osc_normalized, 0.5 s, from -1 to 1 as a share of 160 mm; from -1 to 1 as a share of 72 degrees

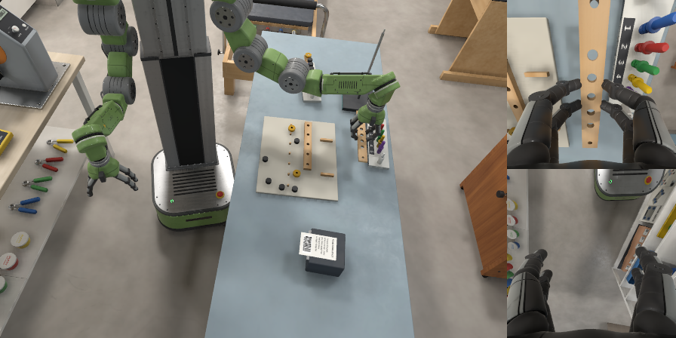R 423 -262 62, 0 0 -100, 0 100 0, 126, tips 18 -74 147, 18 74 147, -18 74 147, -18 -74 147. L 346 665 87, -1 -1 -100, 31 95 -1, 26, tips 19 21 146, 18 -21 145, -18 -21 146, -18 21 146. Base. Camera 1169 34 1143, -56 15 -82, 18 98 5

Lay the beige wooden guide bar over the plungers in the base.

[0.000, 0.000, 0.000, 0.000, 0.000, 0.000, -1.00, 0.000, 0.000, 0.000, 0.000, 0.000, 0.000, 0.000, 0.000, 0.000, 0.000, 0.000, 0.000, -0.069, 0.545, 0.074, -0.002, -0.003, -0.013, 0.83, 0.000, 0.000, 0.000, 0.000, 0.000, 0.000, 0.000, 0.000, 0.000, 0.000, 0.000, 0.000, 0.000, 0.000, 0.000]
